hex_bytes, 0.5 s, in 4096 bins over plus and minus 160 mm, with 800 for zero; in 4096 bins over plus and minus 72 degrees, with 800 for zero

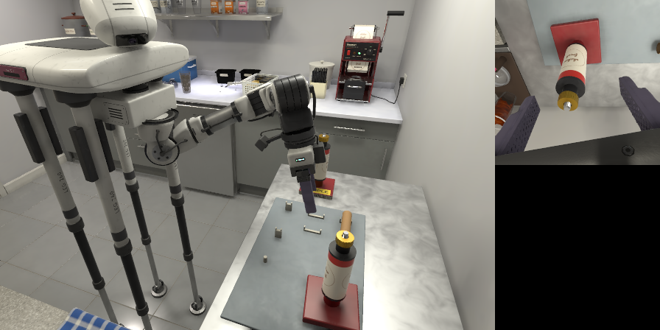R 134 379 515, 23 95 -19, 21 15 97, 88. Base. Camera 687, -1 50 86, 100 1 0

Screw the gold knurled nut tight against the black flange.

done
